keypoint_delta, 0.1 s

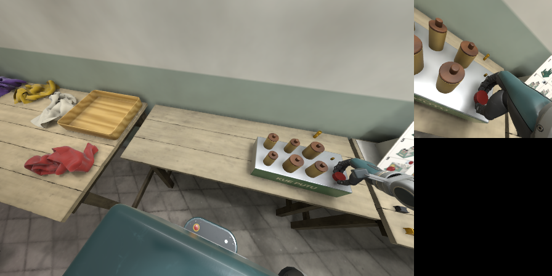R 504 518 179, -1 100 0, 36 0 93, 27, tips 15 26 124, 24 68 125, 6 70 125, -9 40 58, -21 40 52. Base. Camera 619, 0 82 57, 100 0 0

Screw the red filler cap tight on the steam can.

R499501500497499519506499480t503519494i498489497m500489496r500501499l500500500 B500500500
